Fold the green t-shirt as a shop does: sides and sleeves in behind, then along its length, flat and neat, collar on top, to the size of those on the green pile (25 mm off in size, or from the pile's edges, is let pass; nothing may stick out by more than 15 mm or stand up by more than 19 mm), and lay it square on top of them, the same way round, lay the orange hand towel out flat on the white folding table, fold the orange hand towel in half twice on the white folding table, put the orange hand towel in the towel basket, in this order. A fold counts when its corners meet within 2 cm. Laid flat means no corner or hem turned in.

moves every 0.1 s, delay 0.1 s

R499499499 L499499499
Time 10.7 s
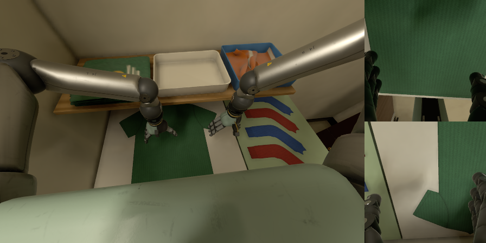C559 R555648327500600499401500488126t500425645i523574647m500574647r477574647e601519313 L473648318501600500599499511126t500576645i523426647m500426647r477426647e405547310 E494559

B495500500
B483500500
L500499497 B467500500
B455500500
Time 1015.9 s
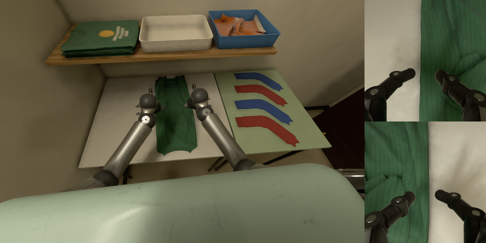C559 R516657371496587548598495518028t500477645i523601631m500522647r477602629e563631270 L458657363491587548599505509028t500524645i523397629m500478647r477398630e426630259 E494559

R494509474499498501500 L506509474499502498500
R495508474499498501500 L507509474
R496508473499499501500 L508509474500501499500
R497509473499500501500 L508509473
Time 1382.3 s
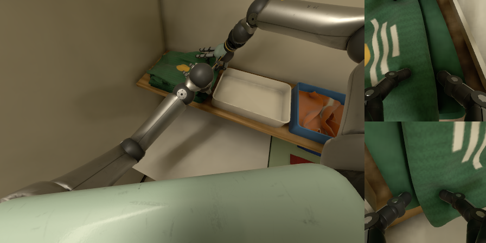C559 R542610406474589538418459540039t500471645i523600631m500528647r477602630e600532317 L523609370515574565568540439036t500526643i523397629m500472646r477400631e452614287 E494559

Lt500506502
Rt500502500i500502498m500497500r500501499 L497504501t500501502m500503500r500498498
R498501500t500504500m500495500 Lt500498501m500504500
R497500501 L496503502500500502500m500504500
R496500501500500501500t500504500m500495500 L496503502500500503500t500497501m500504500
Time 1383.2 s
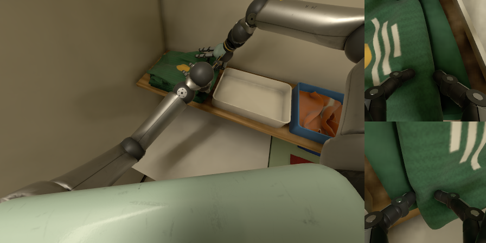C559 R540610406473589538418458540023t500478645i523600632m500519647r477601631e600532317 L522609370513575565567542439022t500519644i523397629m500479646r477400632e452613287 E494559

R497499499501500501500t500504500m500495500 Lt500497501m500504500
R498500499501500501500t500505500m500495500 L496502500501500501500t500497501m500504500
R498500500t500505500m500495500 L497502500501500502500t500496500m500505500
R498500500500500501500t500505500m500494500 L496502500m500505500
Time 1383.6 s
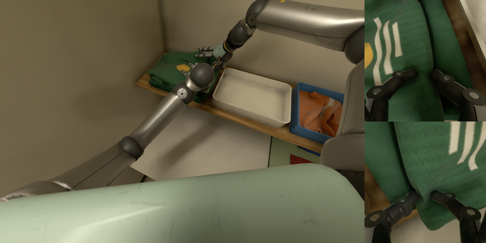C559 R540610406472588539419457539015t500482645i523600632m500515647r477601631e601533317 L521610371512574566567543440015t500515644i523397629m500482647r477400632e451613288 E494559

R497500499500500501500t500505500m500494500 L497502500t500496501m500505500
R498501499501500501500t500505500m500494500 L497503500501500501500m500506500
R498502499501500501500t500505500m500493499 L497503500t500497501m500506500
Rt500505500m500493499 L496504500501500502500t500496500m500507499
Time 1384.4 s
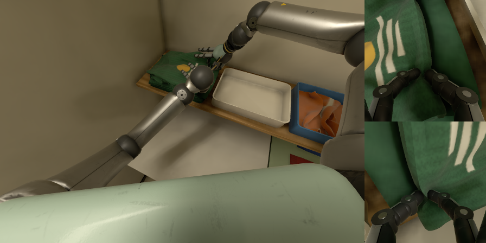C559 R539611407469587540420454539003t500490646i523600632m500510649r477601631e602534317 L521610372510573568566546440004t500508645i523397629m500486649r477400632e448613289 E494559

Rt500529481i500497502m500455467r500496503 Lt500478487i500506505m500539476r500501501
Rt500533477i500495504m500451459r500493505 Lt500469478i500506505m500550461r500505504
Ri500495504m500452460r500493506 Li500506505m500549462r500506505
Ri500496503r500494505 Lt500470479i500506505r500506505
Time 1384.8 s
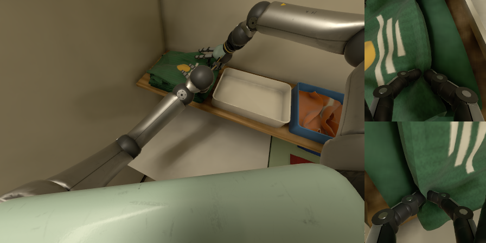C559 R539611407469587540420454539000t500491645i523592638m500508647r477595635e602534317 L521611372510573568566546440001t500506644i523403634m500488647r477403634e448613289 E494559

Rr500493504 Li500506505m500548463r500506505
Ri500498501r500494504 Li500507505r500506504
Ri500498501
Rr500493504 Lr500503502
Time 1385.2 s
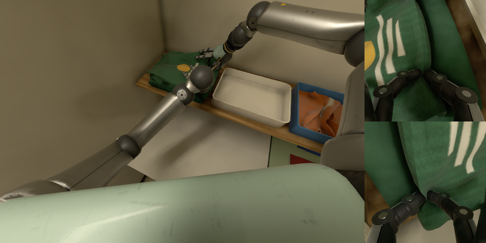C559 R539611407469587540420454539000t500491645i523589640m500508647r477588640e602534317 L521611372510573568566546440001t500506644i523409639m500488647r477410639e448613289 E494559

Ri500496502r500495503 Li500503502r500504502
R499500499i500495503 L498501499i500503502r500504503
R501497498i500495503r500497501 L500497498
R504494497i500496502 L503494497r500503502
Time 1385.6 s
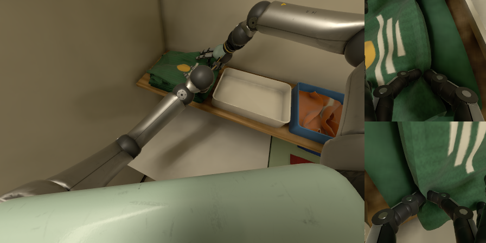C559 R539611407469587539420454539000t500491645i523585642m500508647r477584643e602534317 L521610371510573568566546440001t500506644i523413641m500488647r477413641e448612289 E494559

R506493496501501500500r500498501 L505492496r500498499
R507492494501501501500i500498501r500496501 L507492494501500500500t500474484m500544470
R508492493501500501500i500497501 L508492493t500479488i500502501m500537478r500499500
R508493493501500501500r500497501 L509493493501500501500t500485492m500529485
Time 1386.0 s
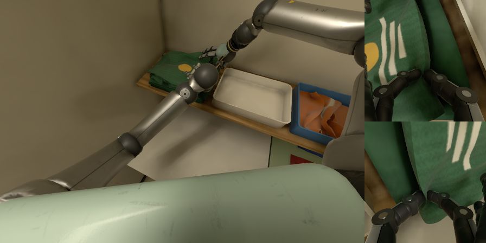C559 R543608405469586540421453539000t500491645i523582644m500508647r477578645e606533313 L524607369510573568565547441001t500506644i523414642m500488647r477412641e450611290 E494559

R508494494 L510494494501500501500t500486493m500527487r500501500
R509495495500500501500i500498501 L509496494501500501500i500501500r500498499
R509496494 L509497494501500501500m500528486
R509497494501500501500e507498494 L509497493i500501500
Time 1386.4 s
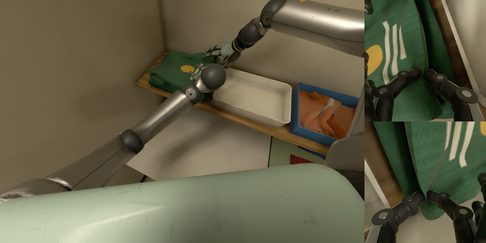C559 R547606403468585541422452539000t500491645i523579645m500508647r477578645e610533310 L528606367508572569565549441002t500507644i523417643m500488648r477415643e452608292 E494559

R508498494501500501500 L509497493501500500500i500503501
R507498494i500499500 L508498494i500504502
Li500504502
Li500504502r500498499
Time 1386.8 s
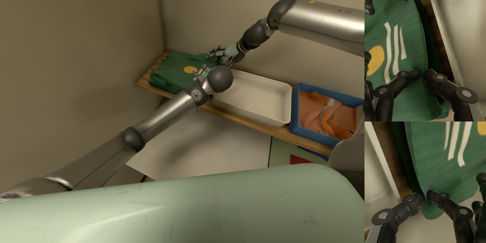C559 R550606401467585542422451538000t500491645i523578645m500508647r477578645e613533308 L532605366508571570564550442002t500507644i523419644m500488648r477413642e453607294 E494559

hold
hold
hold
hold
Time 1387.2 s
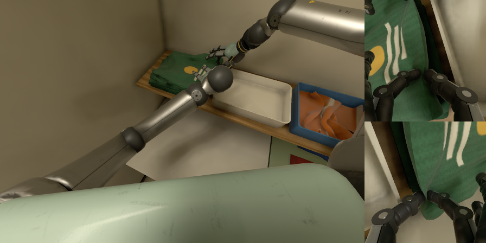C559 R550606401467585542422451538000t500491645i523577645m500508647r477578645e613533308 L532605366508571569565549442002t500507644i523422645m500488648r477412641e454607293 E494559

R500498498
hold
hold
hold
R502499497500500501500 L502499497500500501500
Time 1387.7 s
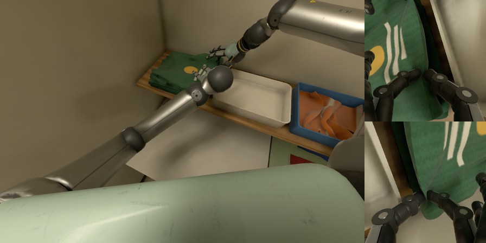C559 R550606401467585542422451538000t500491645i523577645m500508647r477578645e613533308 L532605366508571570565549442002t500507644i523422645m500488648r477412640e454607293 E494559

R505499496 L505498495
R507498495 L507497494501500500500
R507497494501499501500 L508497494501500500500
R506498494 L507497495501500501500
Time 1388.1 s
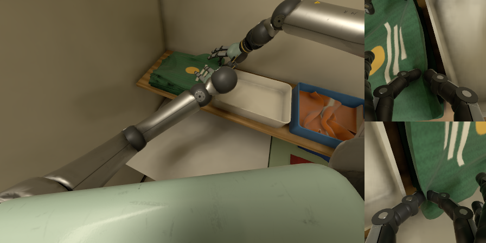C559 R553605400465584542423449538000t500491645i523577645m500508647r477578645e616533305 L535605364508571570564550442002t500507644i523422645m500488648r477412640e455605294 E494559

R507498494 L507498494
R506498495 L507498494501500500500
R505498496500500501500 L506498495
hold
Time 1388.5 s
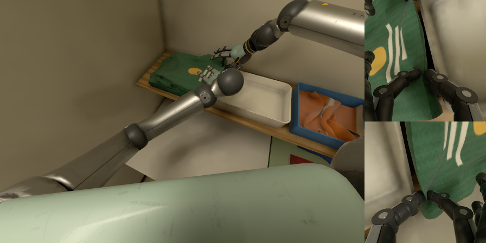C559 R556605399464584542423448538000t500491645i523577645m500508647r477578645e618534303 L538604362507570571564552443002t500507644i523422645m500488648r477412640e457604295 E494559

hold
hold
R499499498
hold
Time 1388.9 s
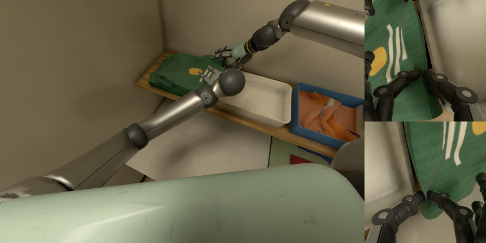C559 R556605398464583542423448538000t500491645i523577645m500508647r477578645e618534303 L538604362507570571564551443002t500507644i523422645m500488648r477412640e457603295 E494559

Rm500452461
R499498498t500526483i500504498m500459470r500504499 L500498498t500490495i500496498m500522489r500498498
Rt500506494i500515492m500484489r500514493 Lt500505499i500487493m500505496r500494496
R499497498500500499500t500485499i500518490m500512498r500518489 L499498499t500518501i500480488m500489499r500488490
Rt500481500i500518488m500520500r500518487 L499497499t500521500i500481487m500485499r500487490
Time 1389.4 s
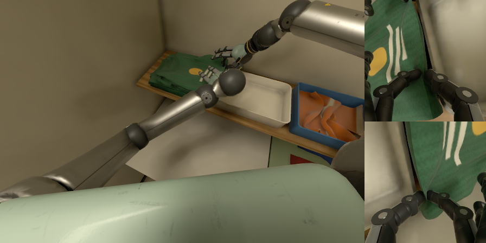C559 R556605398464583542423448538000t500490645i523581643m500507647r477583643e618534303 L538604362507570571564552443002t500508645i523419644m500488647r477410639e457603295 E494559

Rt500478501i500514490m500524501r500514489 Lt500520500m500482500
R499498498500501499500t500487501m500515501 L499498498499500499500t500511500i500492493m500490500r500493494
R499497498t500494500m500505500 L499498498t500504500m500497500r500497497
R499497499500500499500t500499500
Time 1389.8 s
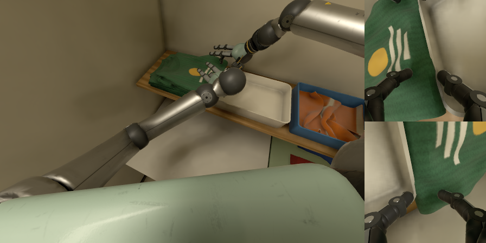C559 R556604398465584542423449538038t500472645i523602630m500528647r477601630e618534303 L538604362507571570564551442038t500528645i523400631m500473646r477398630e458603295 E494559

R499497499 L499497499
R499498498500500499500t500501500m500499500
R499498498 L499498498500500499500
R499497498 L500498498
